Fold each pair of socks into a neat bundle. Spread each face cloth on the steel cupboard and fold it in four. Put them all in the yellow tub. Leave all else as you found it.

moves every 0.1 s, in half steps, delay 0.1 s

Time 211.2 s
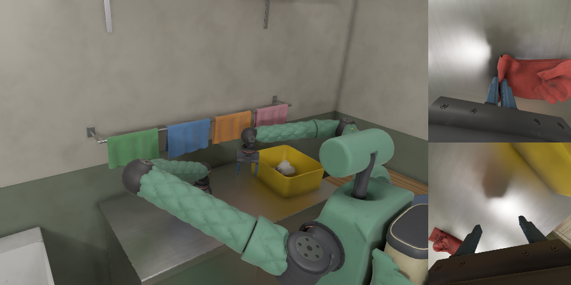C524 R548707615500600500599500487080e676644627 L491737578500600500471500596007e449629467

L495462507497492500500
L492452512500490500500
L489452518500488500500e513500529
L485454525501486501500
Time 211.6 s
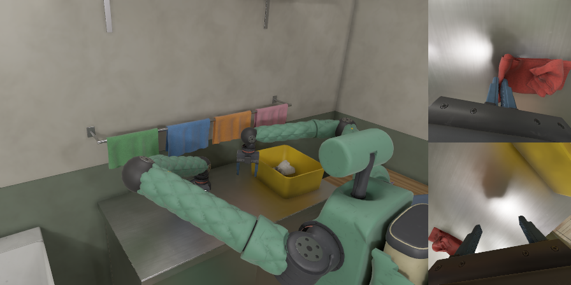C524 R548707615500600500599500487080e676644627 L490730580500600500465500594007e450626466

L482458530501486501500
L477466534504486502500
L477472537504486502500
L474480540503484503500
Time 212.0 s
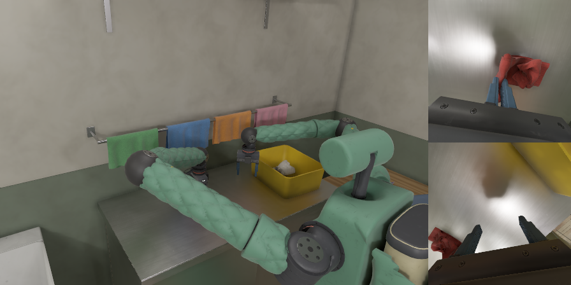C524 R548707615500600500599500487080e676644627 L486721586499600501456499590007e452622468

L473488544503484503500e519528559
L473500544504484502500e517536560
L473508541504484502500e517540560
L473514541504484502500
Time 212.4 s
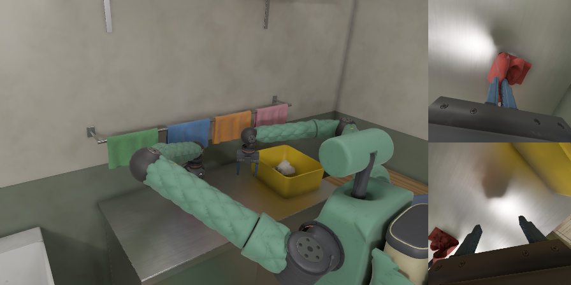C524 R548707615500600500599500487080e676644627 L480718596498600503446496584007e455622474

L476518542504484502500
L476526539504486502500
L477532534504488502500
L479536530504490502500
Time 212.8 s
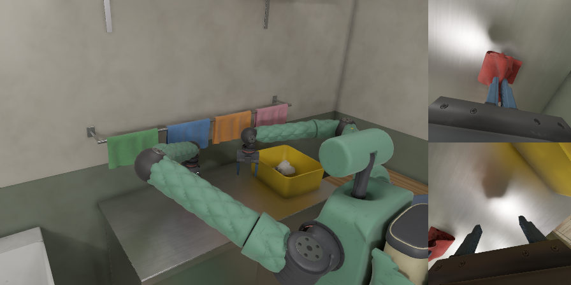C524 R548707615500600500599500487080e676644627 L474723607496600505436494577007e457627482

L484538523504492502500e518558557
L491530514
L495518507501496501500
L497510500
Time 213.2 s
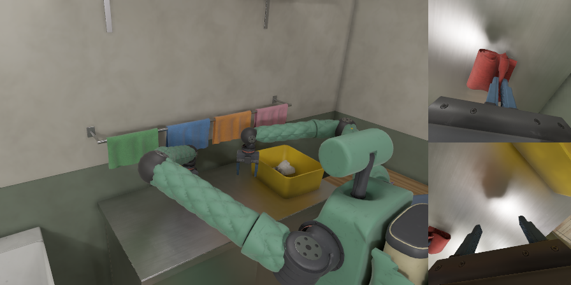C524 R548707615500600500599500487080e676644627 L471730611495600506433492574007e458631486

L499504499
hold
hold
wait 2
L499502499503500500503
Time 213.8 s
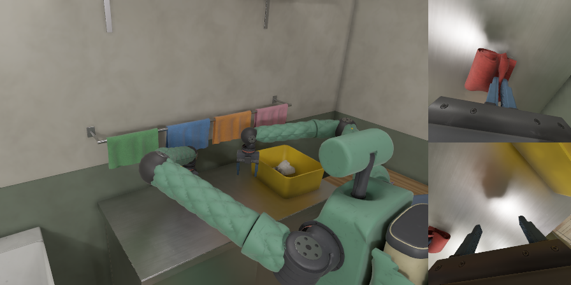C524 R548707615500600500599500487080e676644627 L471731612495600506432492573007e458631486

L497502500503500500511
L497502500503502500500
L499502501504502502509
L499502501
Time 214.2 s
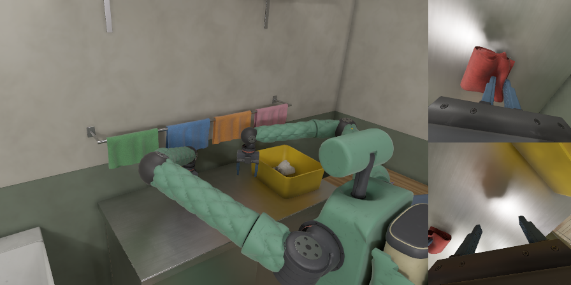C524 R548707615500600500599500487080e676644627 L470731612495600508433491573018e458631486

L497502503503500503509
L497502503504502502500
R499500496500498500500 L497500500
L499486496503504503500
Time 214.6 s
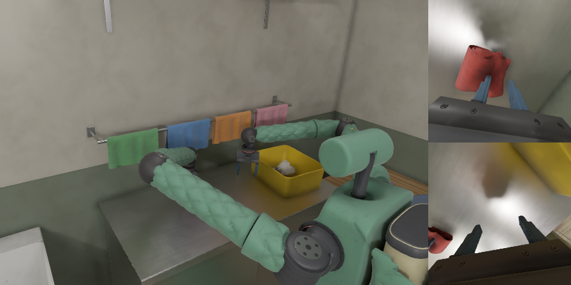C524 R548707615500600500599500487080e676644627 L470732613494599510433488574036e458632486

R496500496500496500504 L499466493504508504500
R490500495501492501500 L496446484505516506500e501504504
R482500495501488501500 L490434474507526507500e495496488
R475500493500486500500 L480436461508532506500e484504474
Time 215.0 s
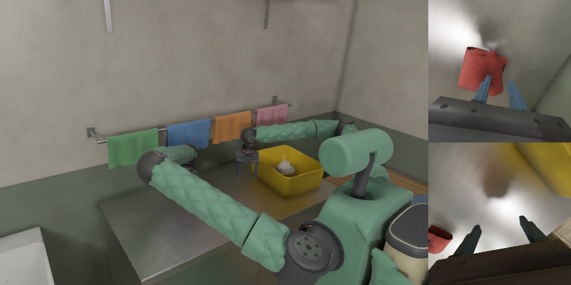C524 R547707615500600500600500491084e675644627 L469726612492599513439485578036e457628482

R471504492500486500506 L469448449508534506500e473516462
R465506494501486499500 L458460440507536507500e469522455
R462506497501486499500 L454464436507536507500e469524452
R461506496500486500500 L449468433507536507500e468528445
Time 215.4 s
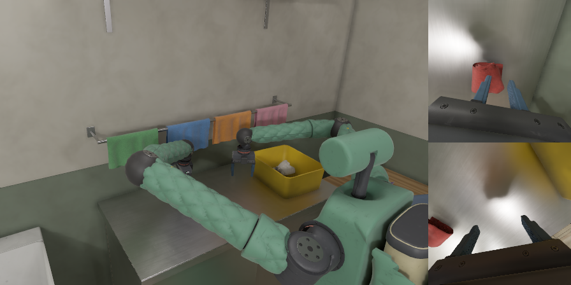C524 R541708614500600500600500501090e669644628 L463714602491597521461477589036e451622466

R462504494500488500505 L449468433507536507500e470532446
R461506493500488500500 L450468437507534507500e472534449
R459506494501486501500 L451468444508534509500e476536457
R458506493501488501500 L454470453509532513500e482530462
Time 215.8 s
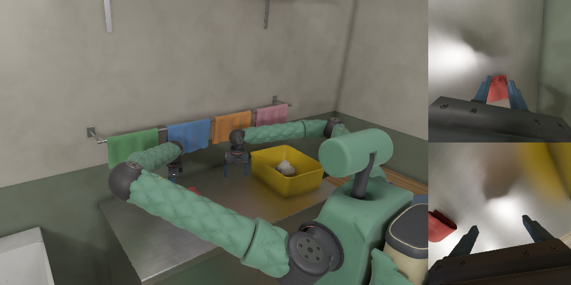C524 R531709613500600500599500512095e658644628 L451706588492595530491470595036e443624442

R458508493500488500504 L456472456513530518500e484526465
R455508493500490500500 L459472459515526522500
R454508491500490500500 L461472460515526522500
R452508490500490500500 L462474462515526522500
